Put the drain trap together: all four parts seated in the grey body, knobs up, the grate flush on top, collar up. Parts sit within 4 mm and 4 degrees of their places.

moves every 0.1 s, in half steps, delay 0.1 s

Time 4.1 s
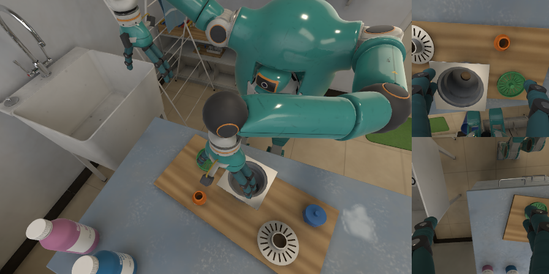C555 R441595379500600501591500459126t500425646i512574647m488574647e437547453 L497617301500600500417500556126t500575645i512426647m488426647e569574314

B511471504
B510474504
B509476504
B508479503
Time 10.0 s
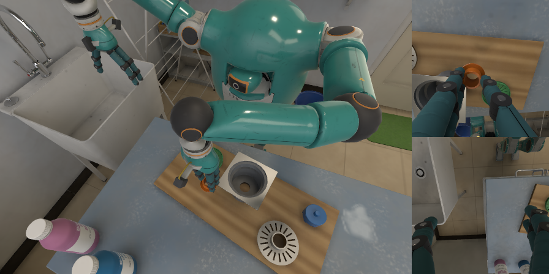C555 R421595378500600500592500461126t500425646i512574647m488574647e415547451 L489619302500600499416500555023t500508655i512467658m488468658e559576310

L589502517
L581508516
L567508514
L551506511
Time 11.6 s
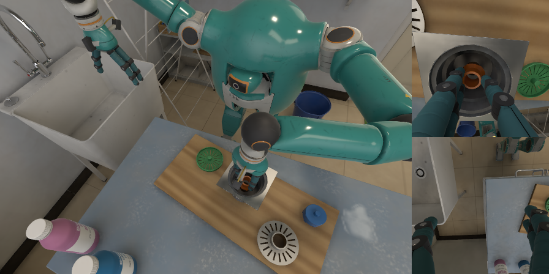C555 R421595378500600501592500461126t500425646i512574647m488574647e415547451 L514635307495600504416494555024t500509655i512467658m488468658e591586304

L500528500
L500518500
L500514500
L500510500
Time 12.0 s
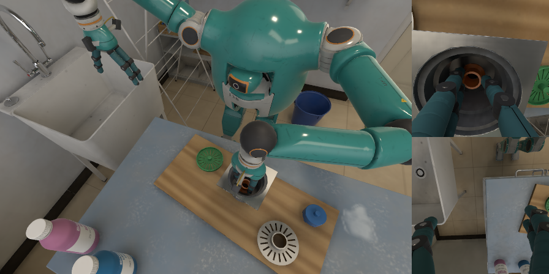C555 R421595378500600501592500461126t500425646i512574647m488574647e415547451 L514641307495600504416494555024t500509654i512467658m488468658e591590304

hold
L500502500
hold
hold
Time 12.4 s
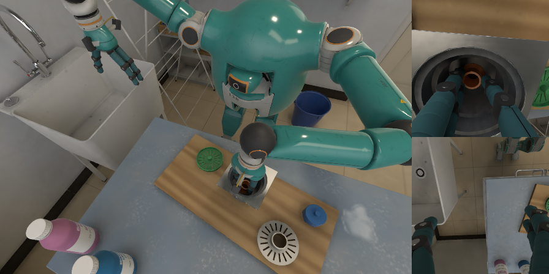C555 R421595378500600501592500461126t500425646i512574647m488574647e415547451 L514642307495600504416494555024t500509655i512467658m488468658e591590304

L500490500
L500482500
L500484498498500496500
L498496498498500494500
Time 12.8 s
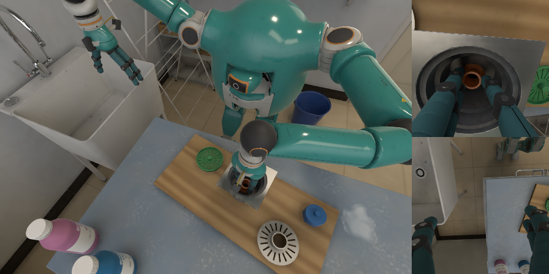C555 R421595378500600501592500461126t500425646i512574647m488574647e415547451 L514640307496600503416495555024t500509655i512467658m488468658e591590304

L498504500
L500508500
L500510500
L500510500
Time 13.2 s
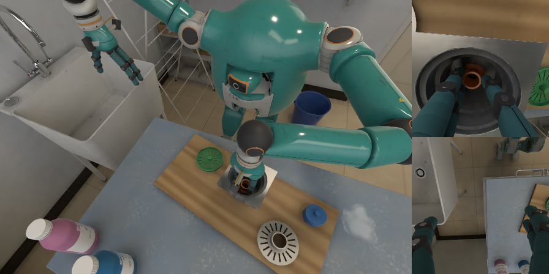C555 R421595378500600501592500461126t500425646i512574647m488574647e415547451 L514641306498600503416497555024t500509655i512467658m488468658e589590304

L500508500
L500506500
hold
hold
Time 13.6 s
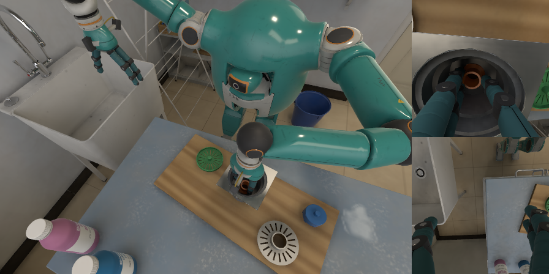C555 R421595378500600501592500461126t500425646i512574647m488574647e415547451 L514642306498600502416497555024t500509655i512467658m488468658e589590304

hold
Lt500501500i500498500m500497500
Lt500501500
Lt500499500i500498500
Lt500499500i500498500m500498500
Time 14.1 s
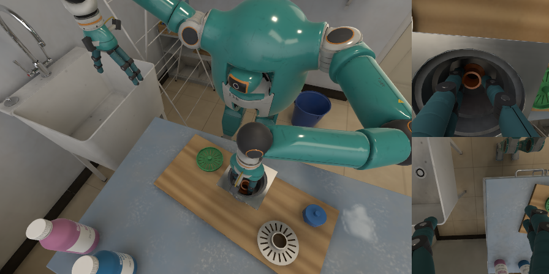C555 R421595378500600501592500461126t500425646i512574647m488574647e415547451 L514642306498600503416497555027t500510655i512466658m488466658e589590304

Li500498500m500498500
Li500498500m500498500
Li500498500m500498500
Li500498500m500498500
Li500498500m500498500
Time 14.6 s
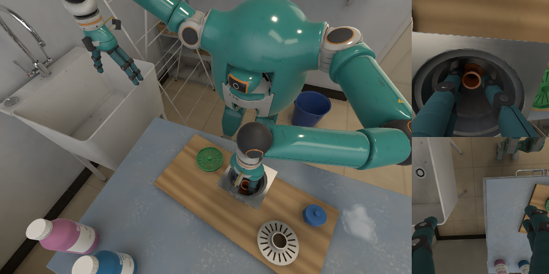C555 R421595378500600501592500461126t500425646i512574647m488574647e415547451 L514642306498600503416497555029t500510655i512464658m488464658e589590304

Li500498500m500498500
Li500498500m500498500
Li500498500m500498500
Lt500499500i500498500m500498500
L498500502t500499500i500498500m500498500
L496494502t500499500i500498500m500498500
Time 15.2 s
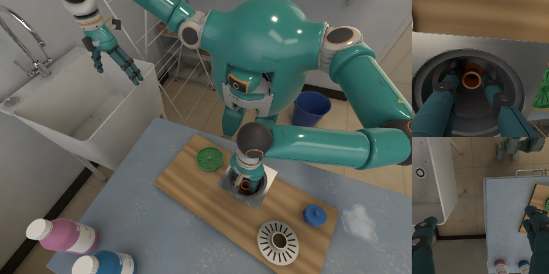C555 R421595378500600501592500461126t500425646i512574647m488574647e415547451 L514642306498600503416497555032t500510655i512461658m488461658e589590304

L496476502t500501500i500498500m500498500
L498454500t500501500i500498500m500498500
L500438500i500499500m500499500
L500434500
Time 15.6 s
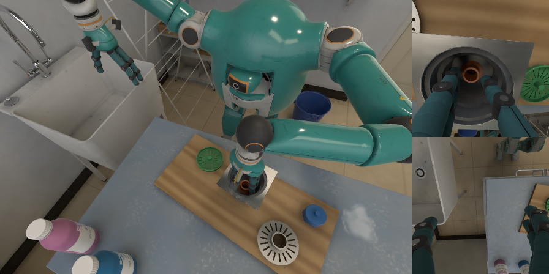C555 R421595378500600501592500461126t500425646i512574647m488574647e415547451 L513635307498600502416497555034t500510655i512459657m488459657e589588304

L500436500i500499500m500499500
L500448500
L500470500
hold
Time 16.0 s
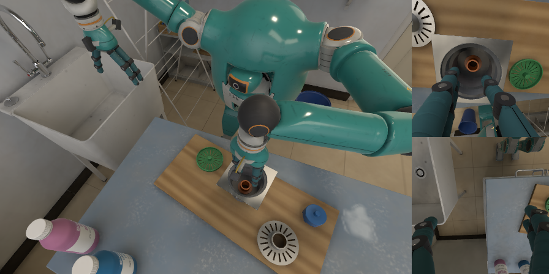C555 R421595378500600501592500461126t500425646i512574647m488574647e415547451 L513623307498600502416497555035t500510655i512458657m488458657e588580305

Li500499500m500499500
hold
L500500500
Lt500510501i500494499m500494499
Lt500530501i500484496m500484496
Lt500547497i500479494m500479494
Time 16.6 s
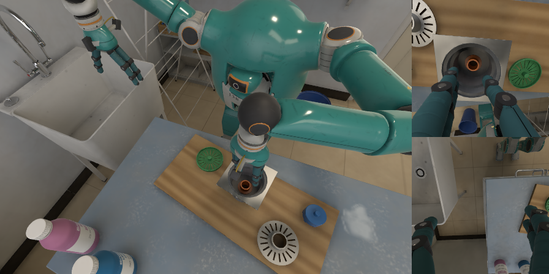C555 R421595378500600501592500461126t500425646i512574647m488574647e415547451 L513623307498600503416497555048t500519656i512455657m488455657e587580305

Lt500551492i500476492m500476492
Lt500540490i500477491m500477491
hold
Lt500511495i500488494m500488494
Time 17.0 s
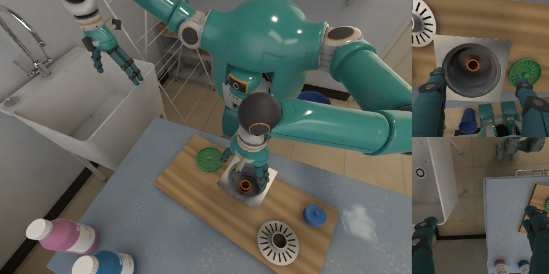C555 R421595378500600501592500461126t500425646i512574647m488574647e415547451 L513623307498600503416497555121t500571648i512433650m488433650e587580305

hold
L504500498t500498499i500501498m500501498
L525500487t500488500i500511499m500511499
L551500475500500498500t500488500
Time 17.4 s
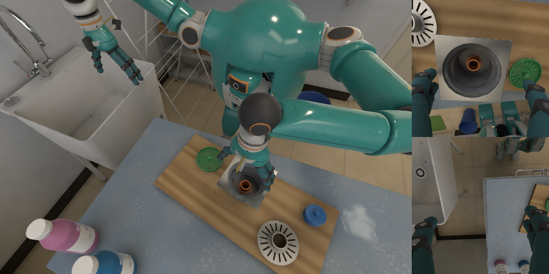C555 R421595378500600501592500461126t500425646i512574647m488574647e415547451 L515623306498600502416497555122t500570646i512431647m488431647e590581305

L574500464t500489499i500510499m500510499
L588500457498500498500t500493499i500511499m500511499
L594500455t500494500i500511500m500512500
L594502453t500495500i500512500m500512500e583492522
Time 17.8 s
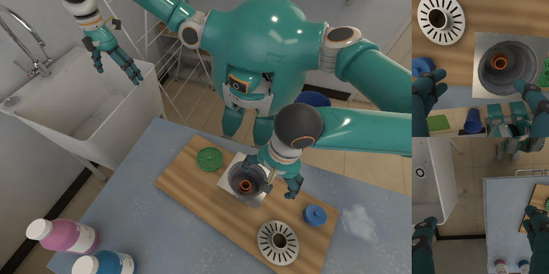C555 R421595378500600501592500461126t500425646i512574647m488574647e415547451 L531623299499600502416498555098t500559645i512444646m488444646e601581306

L594510453t500494500i500513500m500513500
L590520457t500493500i500512500m500512500
L580532462498500498500t500492500i500512500m500512500
L568538466t500491500i500512500m500512500
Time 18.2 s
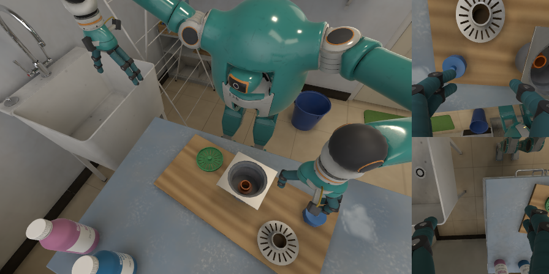C555 R421595378500600500592500461126t500425646i512574647m488574647e415547451 L550626289499600501416498555077t500552646i512458646m488458646e619580311

L555538473498500498500t500491500i500512500m500512500
L543530478t500491500i500512500m500512500
L525518487t500491500i500512500m500512500
Lt500489500i500512500m500512500
